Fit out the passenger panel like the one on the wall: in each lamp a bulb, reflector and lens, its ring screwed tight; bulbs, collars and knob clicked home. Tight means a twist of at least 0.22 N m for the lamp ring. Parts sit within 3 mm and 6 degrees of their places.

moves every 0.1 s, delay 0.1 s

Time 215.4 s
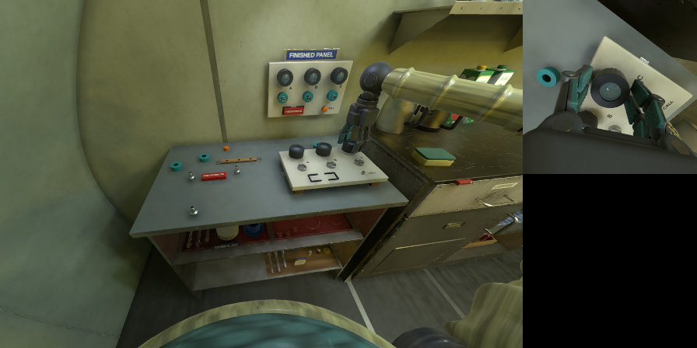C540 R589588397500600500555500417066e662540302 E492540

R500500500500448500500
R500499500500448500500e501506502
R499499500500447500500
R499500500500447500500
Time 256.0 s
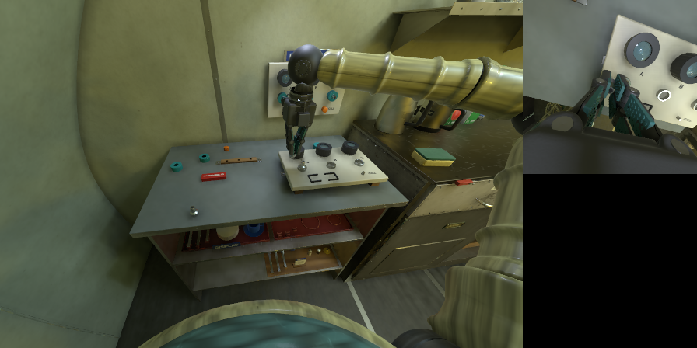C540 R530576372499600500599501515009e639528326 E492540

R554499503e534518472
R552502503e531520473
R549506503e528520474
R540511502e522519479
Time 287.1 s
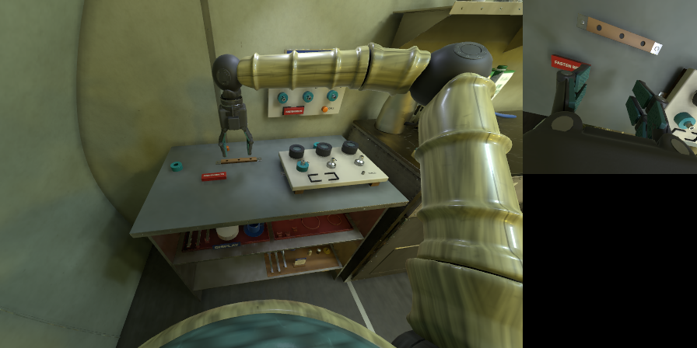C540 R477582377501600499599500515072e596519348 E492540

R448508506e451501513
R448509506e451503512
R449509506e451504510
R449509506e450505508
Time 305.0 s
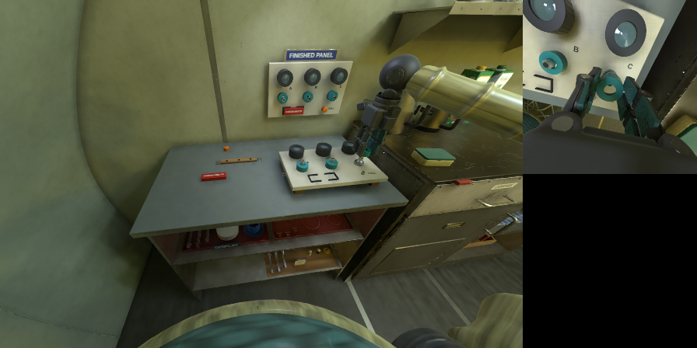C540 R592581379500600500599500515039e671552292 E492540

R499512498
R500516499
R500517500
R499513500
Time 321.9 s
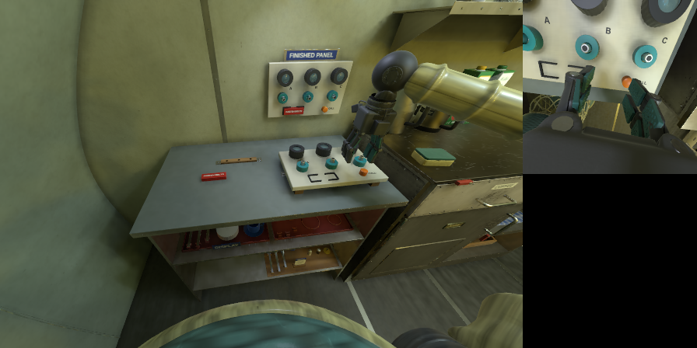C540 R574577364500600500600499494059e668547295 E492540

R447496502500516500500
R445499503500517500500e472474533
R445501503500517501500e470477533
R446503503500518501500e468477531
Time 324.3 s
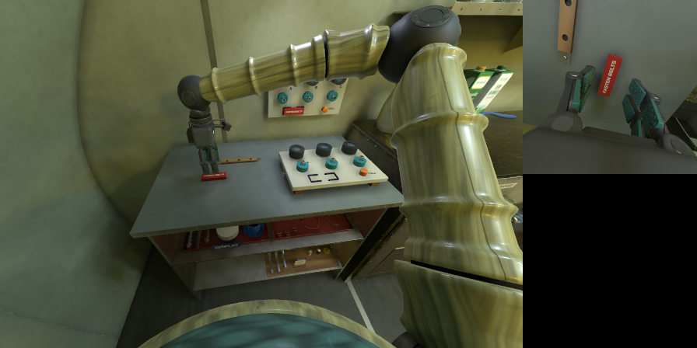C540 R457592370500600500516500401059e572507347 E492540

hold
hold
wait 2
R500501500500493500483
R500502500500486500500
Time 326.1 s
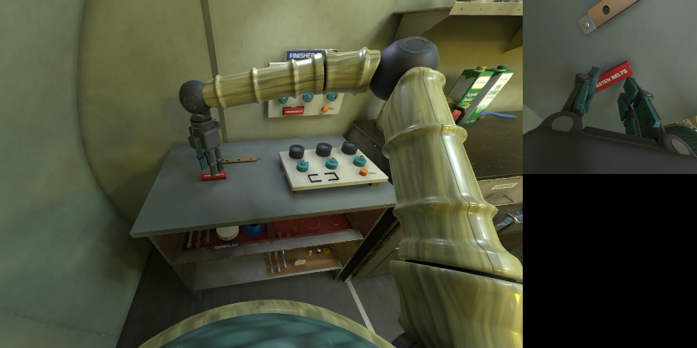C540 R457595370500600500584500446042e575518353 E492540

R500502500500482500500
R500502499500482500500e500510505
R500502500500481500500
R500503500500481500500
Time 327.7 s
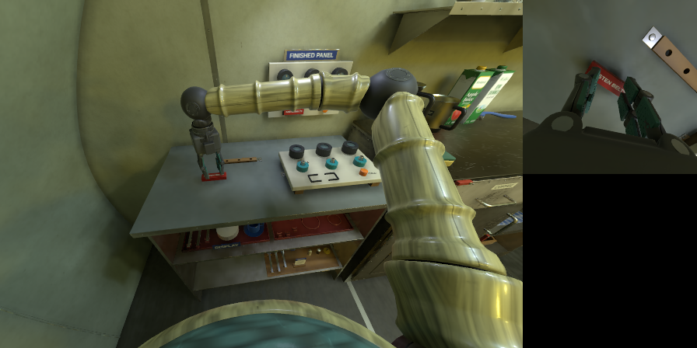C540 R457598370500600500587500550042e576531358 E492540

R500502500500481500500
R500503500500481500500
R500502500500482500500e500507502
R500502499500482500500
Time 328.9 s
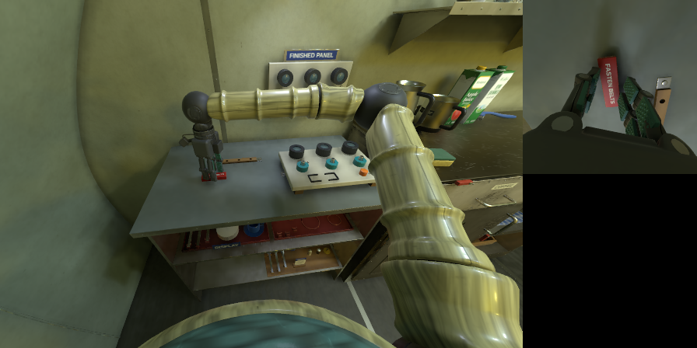C540 R457601370500600500522500598042e577540361 E492540

R500503500500483500500
R500504500500483500500
R500505499500483500500e502508502
R500506500500485500500e501511503
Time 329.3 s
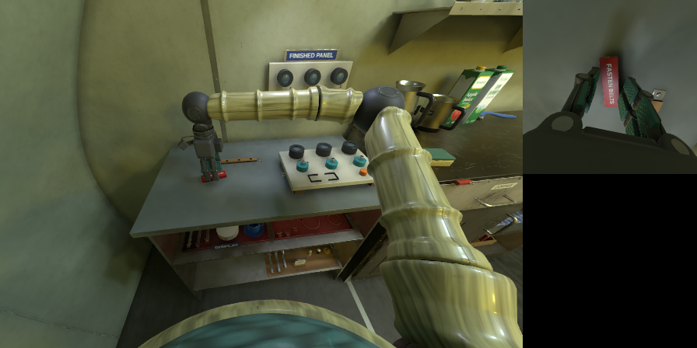C540 R457601370500600500493500600042e577542362 E492540

R500506500500491500500
R500507500500496500490
R500507500500499499490
R500506500499500499490
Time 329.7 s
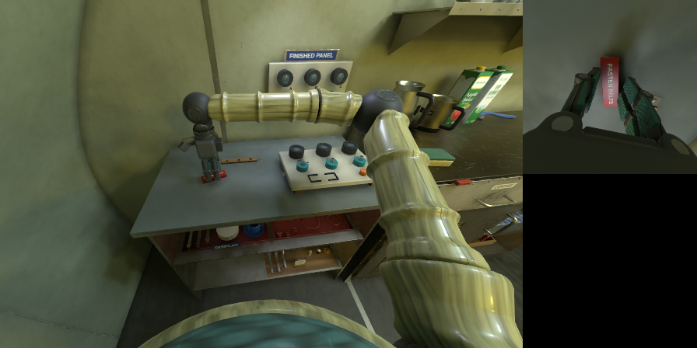C540 R457601370499600501485499599040e577544363 E492540

R500508500499500500490
hold
hold
hold
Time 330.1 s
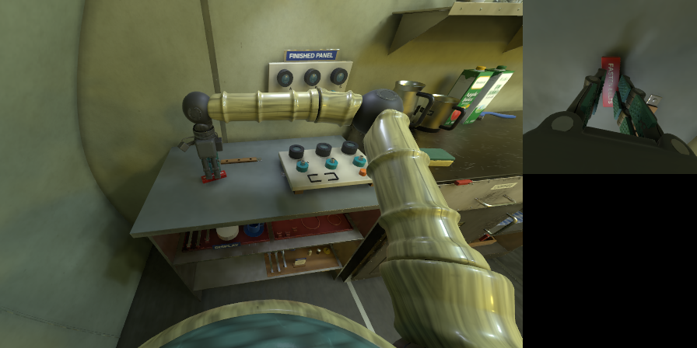C540 R457601370500600501484499599024e577544363 E492540

R499507500499501500497
hold
hold
R499507500500501500500
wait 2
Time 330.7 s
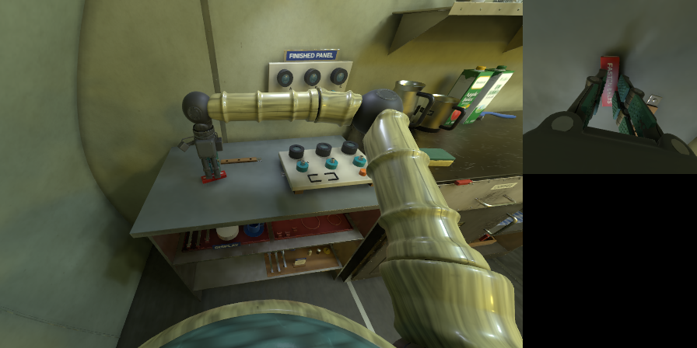C540 R457601370500600500484499599021e577543363 E492540

R499503500500501500503
R499498500500500500526
R499494500500496500500
R500490499500491500500
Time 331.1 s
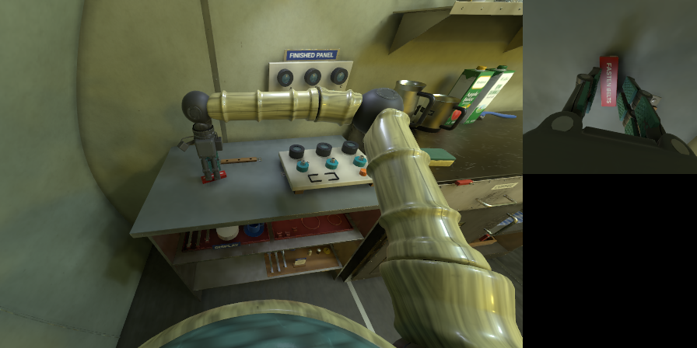C540 R457600370500600500483500599047e577543362 E492540

R500489499500486500500e500500500
R500489500500484500500e500503501
R500491501500486500500
R500493500500490500500
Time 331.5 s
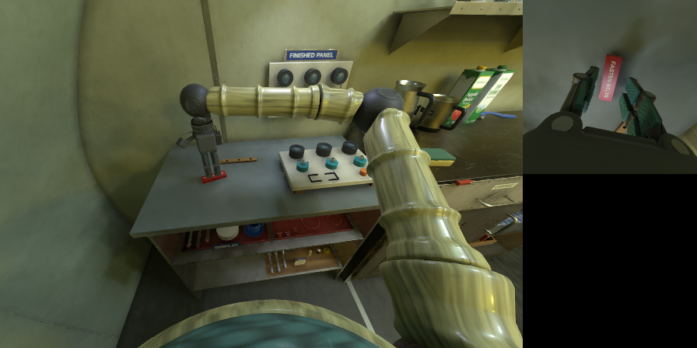C540 R457596370500600500461500592047e577543362 E492540

R500495499500495500500
hold
R500500500
hold
hold
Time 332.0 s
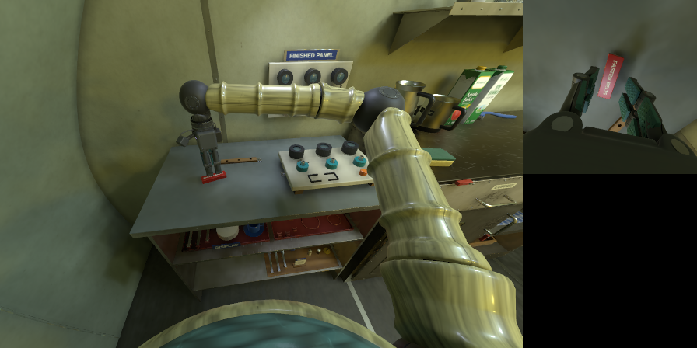C540 R457594370500600500457500590047e577542362 E492540

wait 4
R499504499500500500496
R499510499500499500500
R500515499e500508502
R500517500e500511503
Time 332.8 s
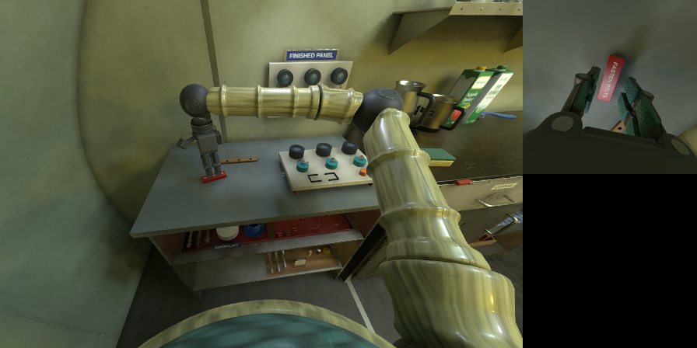C540 R457598370500600500457500590043e577544362 E492540

R500514500e500508502
R499510500e500505501
R500505499
R500502500
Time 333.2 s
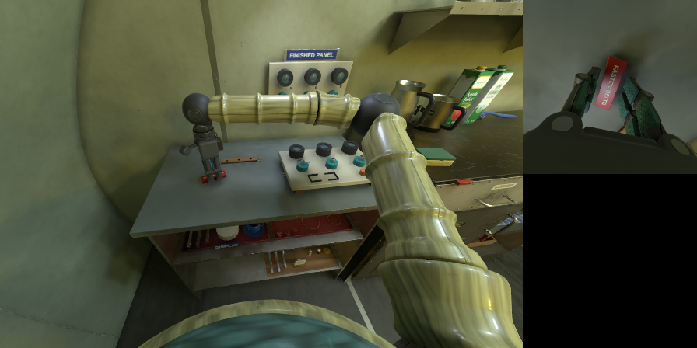C540 R456602370500600500457500590043e577546363 E492540

hold
R500500500500500500480
hold
hold
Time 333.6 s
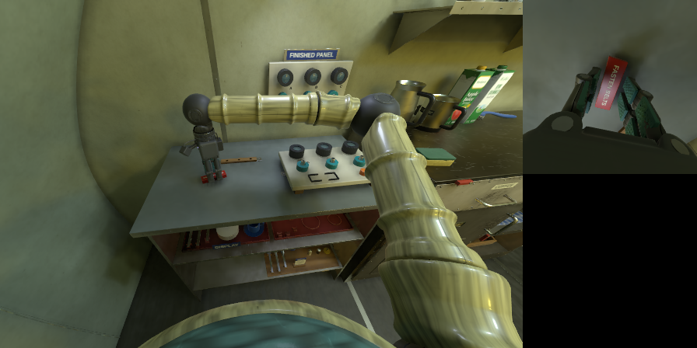C540 R457603370500600500457500590027e577546363 E492540

hold
hold
R500500499500500500494
hold
hold
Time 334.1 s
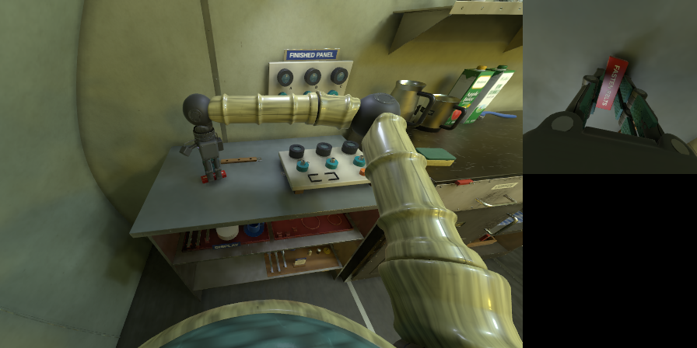C540 R457603370500600500457500590027e577546363 E492540

hold
R501496500
R504492499
R512490498
R522489497500501500500e521497495
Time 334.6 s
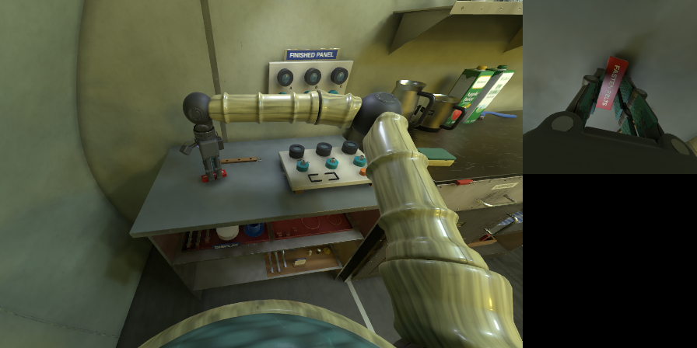C540 R457601370500600500457500590027e578545362 E492540

R533486496500502500500e532497492
R541484495499503500500e539497489
R545482494499503500500e544494485
R547482494500504499500e544494483
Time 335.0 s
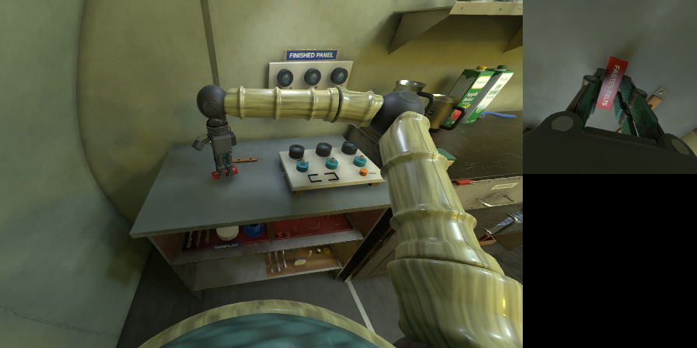C540 R470596368499600500459499591027e591544359 E492540

R548482494500504499500e543495481
R548481494499505499500e544496479
R548482494499505499500e543497478
R548482494500505499500e543498476
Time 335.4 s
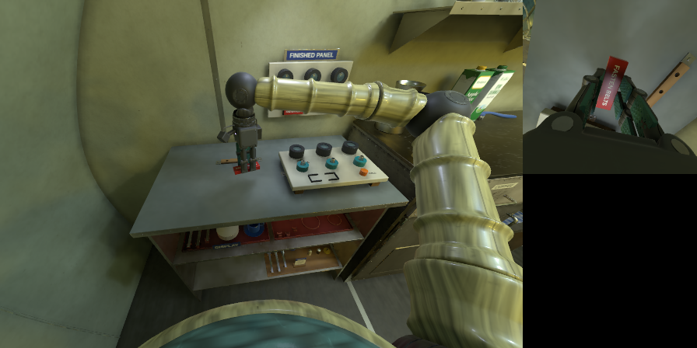C540 R493587365499600500466500594027e615541348 E492540

R548483493500505499500e542499474
R549484493499506500500e542501472
R549486494499506500500e541503471
R550487494499505499500e540505470
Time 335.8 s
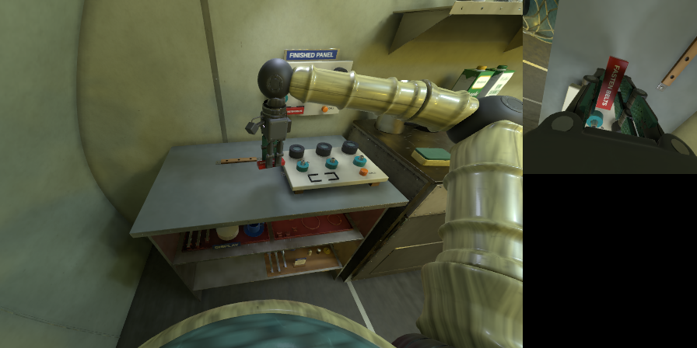C540 R514580363499600500473500596027e634542336 E492540

R550490494500505499500e538506468
R549492494500505499500e537509468
R546496494500504499500e533510469
R542500495499504499500e530512471
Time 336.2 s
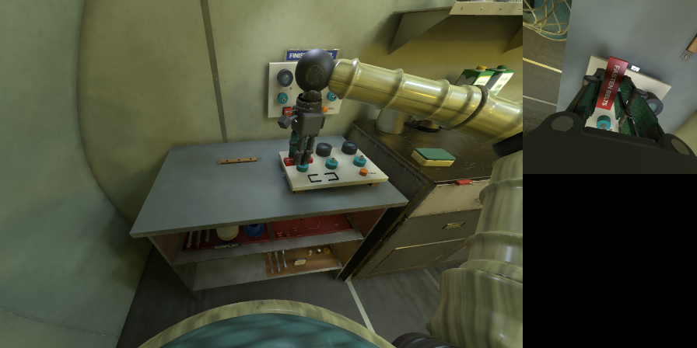C540 R533577360499600500480499598027e646545326 E492540

R535505495e525513475
R528510496500502500500e520514479
R521516497500502500500
R515519498
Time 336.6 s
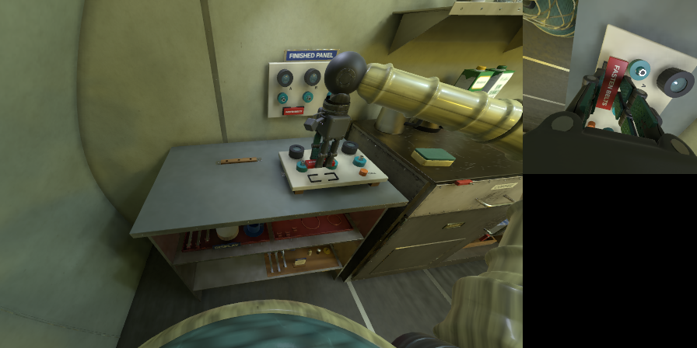C540 R550580358499600500484500599027e659552313 E492540

R508518499
R503513500
R500507500
hold
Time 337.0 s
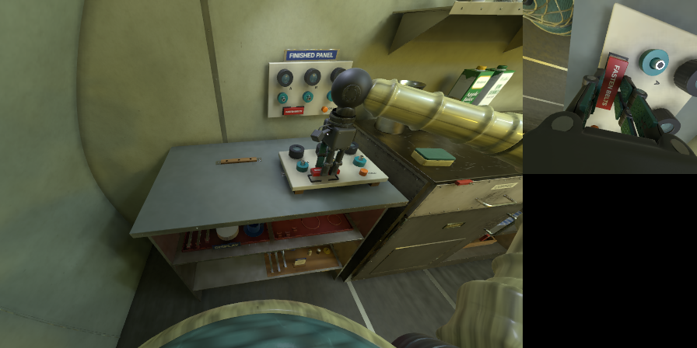C540 R553586358500600500485500599027e661554310 E492540

hold
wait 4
R500504500
R500508501500500499500
R499509501
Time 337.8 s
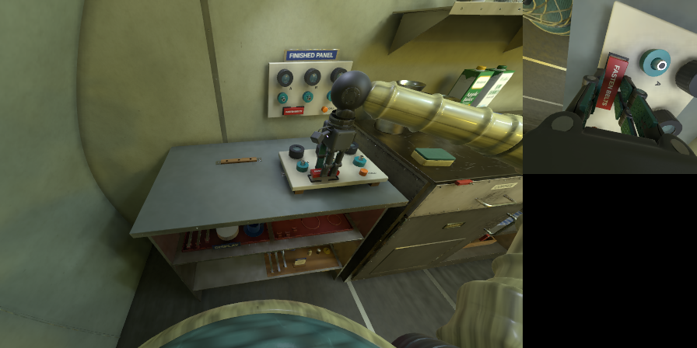C540 R553587358500600500485500599027e661555310 E492540

R499507501
R500505500
R500505500
R500506500
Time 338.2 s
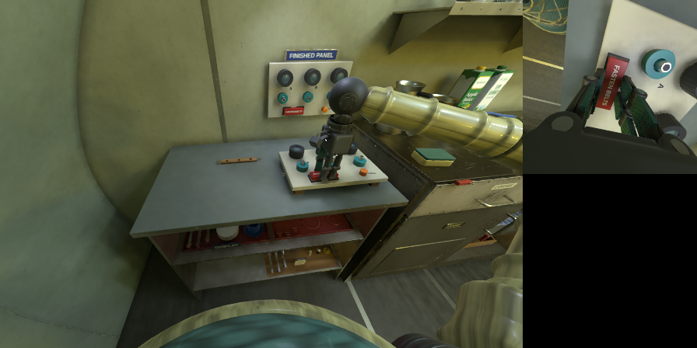C540 R553590358500600500485500599027e662555311 E492540

hold
hold
hold
R499502500
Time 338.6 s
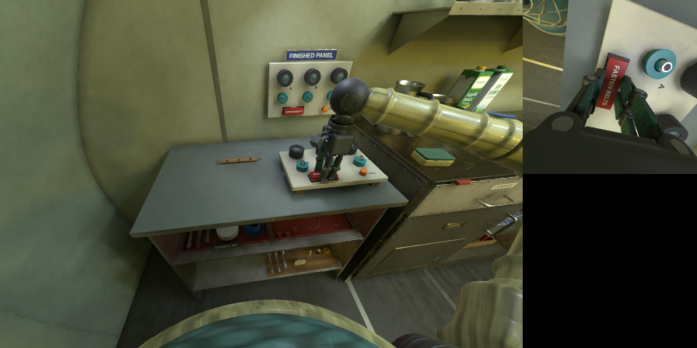C540 R553591358499600500485500599027e662556310 E492540

R498501500
R498501499
R499501499
R501501499
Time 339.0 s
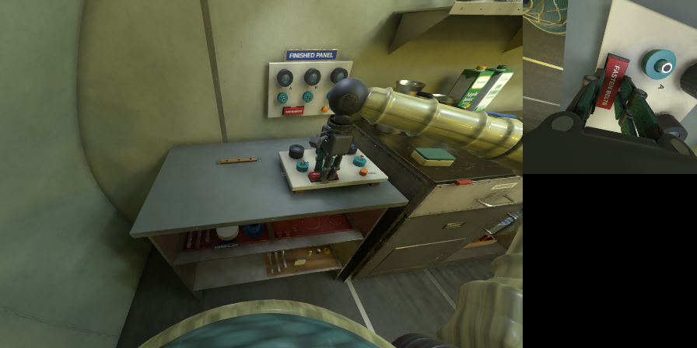C540 R553590358500600500485500599027e661555310 E492540

R501501500500500499500
R501501500
R501501501
R500501501
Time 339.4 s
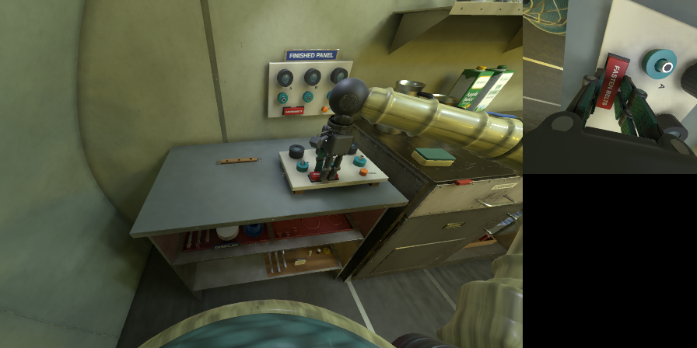C540 R553591358500600500485500599027e662555310 E492540

R499501501
R498500501
hold
R498499500
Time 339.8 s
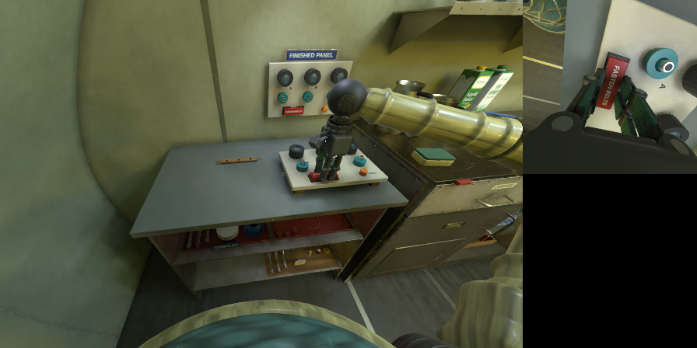C540 R553591358501600500485501599027e661555311 E492540

R498499499
R499501499
hold
R500501500
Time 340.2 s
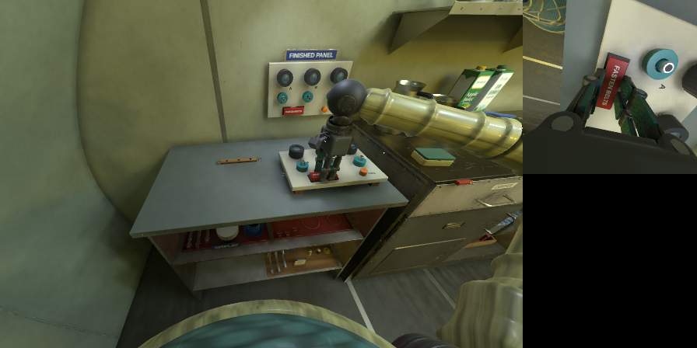C540 R553591358501600500485500599027e661555311 E492540

hold
hold
R499501500500500500513
hold
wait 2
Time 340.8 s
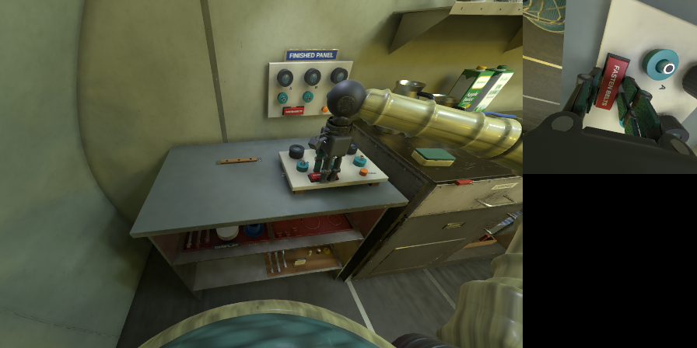C540 R553592358501600500485500599040e661555311 E492540

hold
hold
R500493499e500502501
R500485499500500500540
R500474500500500500540
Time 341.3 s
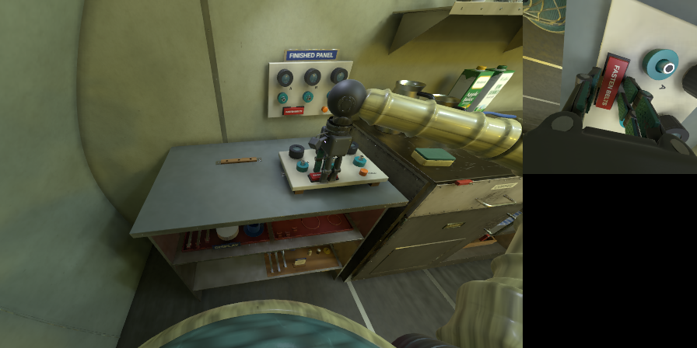C540 R553590358501600500485500599041e661555311 E492540

R499465499500500500540
R499457497500500500540
R501453495500500500536e495484501
R502451491e496485500
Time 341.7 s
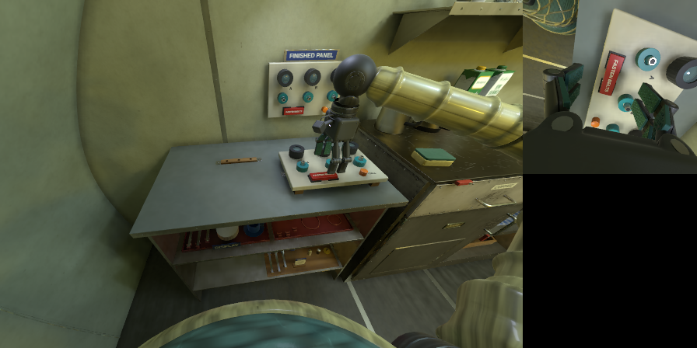C540 R553577358500600500485500599093e660550311 E492540

R504452487e496484498
R505454481e498483495
R506457477
R506465476e503481486
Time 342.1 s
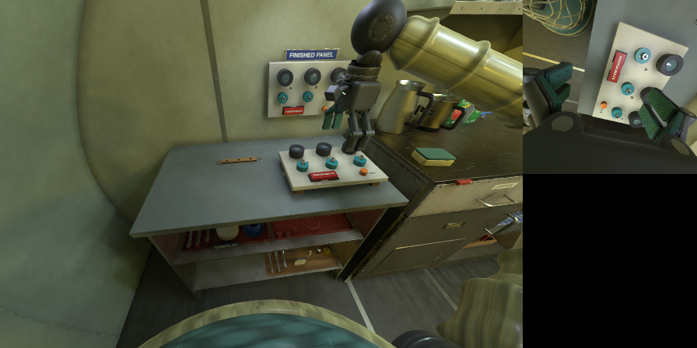C540 R555554351500600500485500599112e659541309 E492540

R506474477e505478480
R505483482e505483482
R503490488e503488487
R501496495e502493492
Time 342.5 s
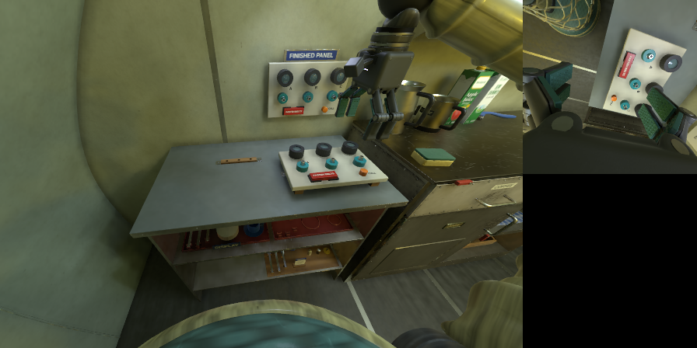C540 R558544343501600500485500599112e660535303 E492540

R500498498e501495495
Re500496497
hold
hold
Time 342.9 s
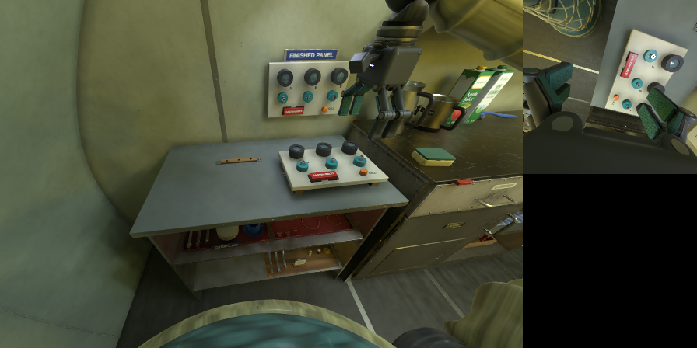C540 R558543341501600500485500599112e661533300 E492540

hold
hold
hold
hold
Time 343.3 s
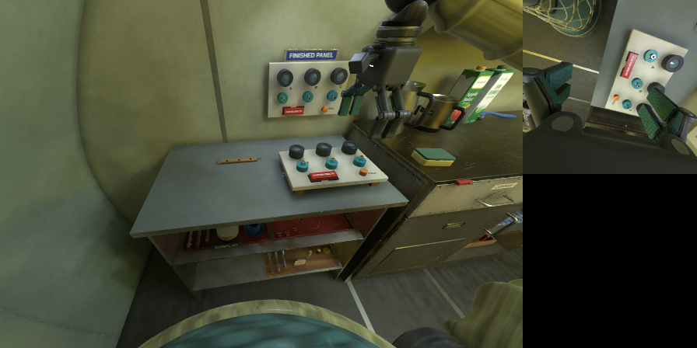C540 R558543341501600500485500599112e661533300 E492540

hold
hold
hold
hold
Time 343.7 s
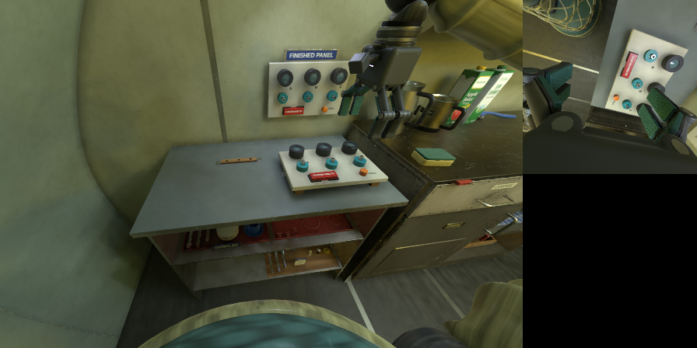C540 R558543341501600500485500599112e661533300 E492540

done
